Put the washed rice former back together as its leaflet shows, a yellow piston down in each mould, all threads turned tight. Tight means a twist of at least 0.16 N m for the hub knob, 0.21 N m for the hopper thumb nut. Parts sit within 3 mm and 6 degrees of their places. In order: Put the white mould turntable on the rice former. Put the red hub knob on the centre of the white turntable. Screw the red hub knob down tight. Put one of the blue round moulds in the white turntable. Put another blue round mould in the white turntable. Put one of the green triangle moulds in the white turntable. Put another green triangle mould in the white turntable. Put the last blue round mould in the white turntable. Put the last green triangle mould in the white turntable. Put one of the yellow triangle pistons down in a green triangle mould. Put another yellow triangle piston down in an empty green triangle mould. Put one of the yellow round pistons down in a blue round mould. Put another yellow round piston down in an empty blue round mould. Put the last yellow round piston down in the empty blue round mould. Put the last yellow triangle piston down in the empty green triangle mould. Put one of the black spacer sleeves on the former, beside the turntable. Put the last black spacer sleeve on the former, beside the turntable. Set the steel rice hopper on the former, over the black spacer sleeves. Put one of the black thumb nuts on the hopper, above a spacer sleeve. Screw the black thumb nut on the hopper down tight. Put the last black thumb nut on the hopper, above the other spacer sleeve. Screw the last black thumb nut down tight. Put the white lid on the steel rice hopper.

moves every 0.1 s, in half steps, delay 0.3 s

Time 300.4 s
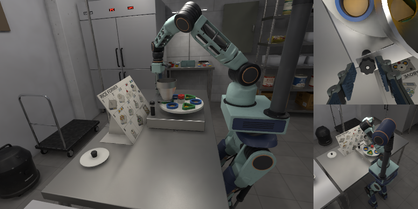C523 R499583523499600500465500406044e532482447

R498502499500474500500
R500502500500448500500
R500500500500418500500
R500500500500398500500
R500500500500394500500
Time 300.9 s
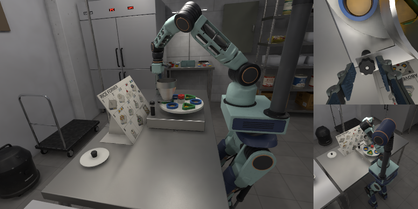C523 R499584523499600500485500401044e533481448

R500500500500392500500
R500498500502390501500e521484519
R500498500502392501500
R498500499500392500500
R500500500500392500500
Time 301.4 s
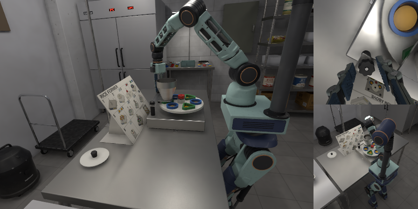C523 R499584523500600500568500427044e539476454

R500500500500394500500
R501500498500392500500
R500500500500390500500
R500500500500390500500
R499498502500390500500
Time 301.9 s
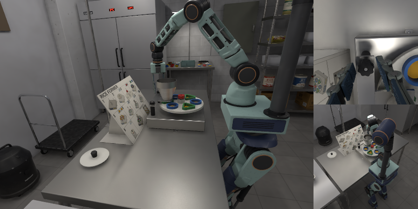C523 R499584523500600500598500519044e546472460

R500498500500392500500
R500500500500392500500
R500500500500390500500
R500500500500390500500e514496515
R500500500500394500500
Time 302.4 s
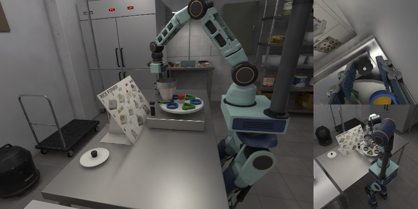C523 R499583523500600500534500594044e551470466

R498500499500390500500
R500500500500392500500
R500500500500392500500
R500500500500392500500
R500500500499392502500
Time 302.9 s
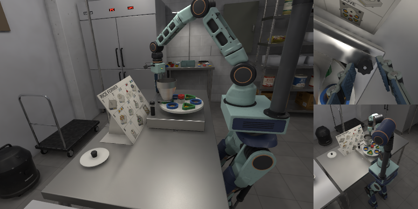C523 R499583523500600500436500577044e555470471

R500500500499390502500
R500500500500390500500
R500500500502416501500
R500500500500460500500
R500500500500490500500
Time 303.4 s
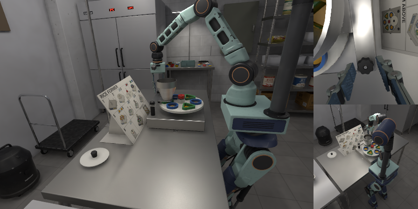C523 R499583523500600500401500486044e560470477

hold
R500500500500502500460
R500500500500502500460
R500500500500500500460
R500500500500500500468
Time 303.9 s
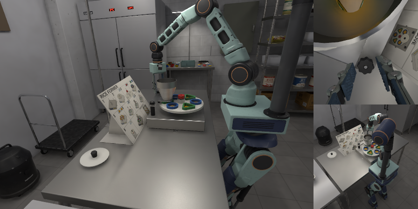C523 R499584523500600500409500458044e561470478

hold
hold
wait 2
R503500499500544500500
R503500499500588500500
R503500499500604500500e482500477
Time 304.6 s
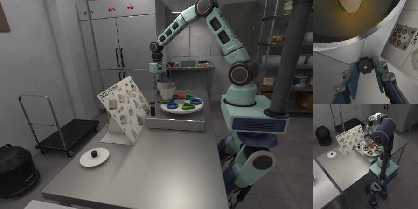C523 R499583523500600500409500459028e561470478

R500500500500604500500
R500500500500604500500
R500500500500606500500
R500500500500604500500
R499500502499606502500
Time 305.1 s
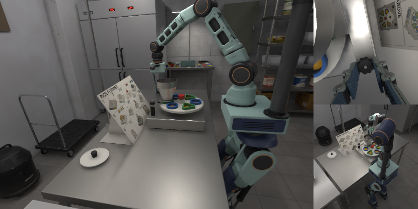C523 R499583523500600500407500538028e557470473

R499500502499604502500
R497500501500604500500
R498500503498604499500
R498500503498606499500e478506480
R498500503500604500500
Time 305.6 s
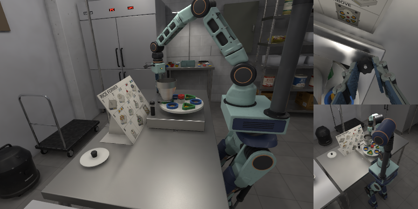C523 R499583523500600500480500598028e553470468

R498500503500604500500
R498500506500604500500
R498500506500604500500
R498500506500604500500
R500500507500604500500
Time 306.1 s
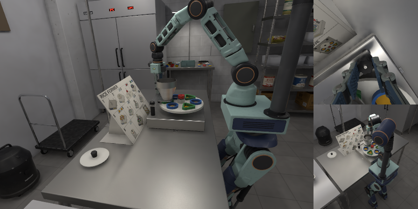C523 R499583522500600500572500570028e548471462

R500500507500606500500e475514476
R500500507501604498500
R503500507501604498500
R503500507501606498500
R503500507501606498500
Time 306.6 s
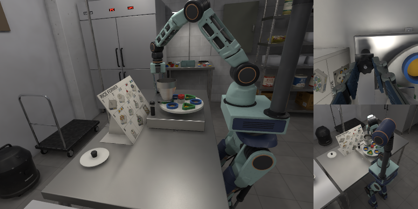C523 R499583522499600499598500479028e542474457

R503500507499606497500
R504500505499604497500
R505500506499604497500
R505500506499606497500
R504500505499600497500e470528477
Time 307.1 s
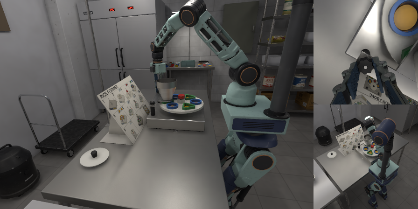C523 R498583522499600500537500407029e536478451

R499500504501566498500
hold
hold
hold
R502502504502500501510
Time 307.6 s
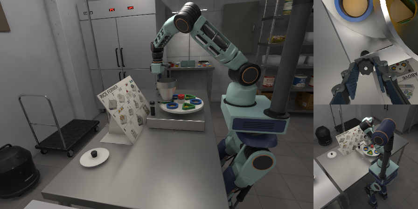C523 R499583523500600499463499407031e531483447

hold
hold
hold
hold
hold
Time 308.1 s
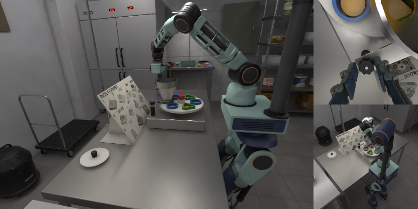C523 R499583523499600500462500407041e531483447

R500486500
R500470500
R498444496
R496422492
R493406485500496500500
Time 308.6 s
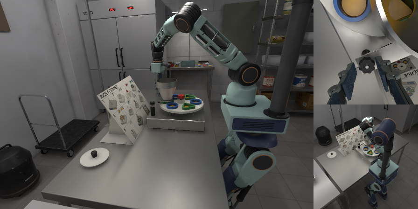C523 R499580523499600500462500407041e532482446

R489402478500494500500
R479416464500492500500
R468434444500486500500
R459462425499482502500
R451484413499478502503e515492454
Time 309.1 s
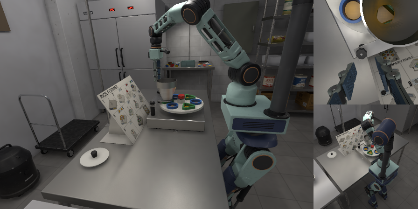C523 R496557518499600501466500406041e540474442

R448500406501478503500
R447506405501478503500
R448508403499476502500
R448508403498476503500
R450510404499478504500
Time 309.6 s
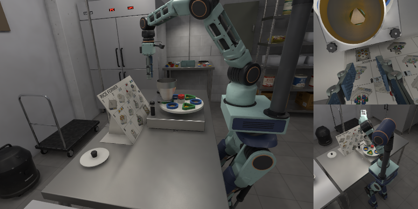C523 R483552494497600501485500401044e545471430

R450510404499478504500
R448510403499476504503
R448510403498476503500
R448508406498478503500
R448510406499478504500e486522468
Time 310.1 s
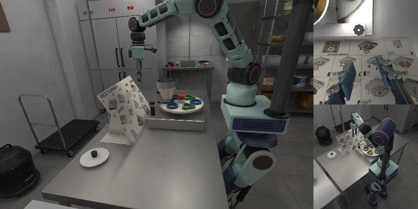C523 R469555467494600500507500400045e547472421

R446510406499478504500
R445510408498478503500
R441510410498478503500
R438512413498476503500
R434516416498478503500
